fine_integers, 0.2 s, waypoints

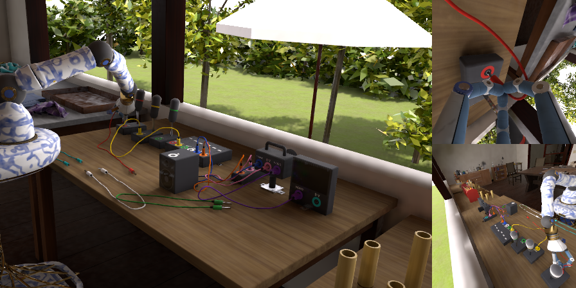R 666 258 847, 29 67 -68, 32 60 73, 1, tips 0 -9 131, 8 1 134, -8 2 134. Base. Camera -422 -1510 1376, 67 68 -31, 72 -69 5
66579,25793,84709,6366,26825,11865,99,0,-856,13050,808,147,13399,-848,196,13388,0,0,0

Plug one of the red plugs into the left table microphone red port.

66611,25847,84396,6565,27532,10588,0,0,-422,12753,-671,-362,12355,634,-340,12280,-2,-3,0
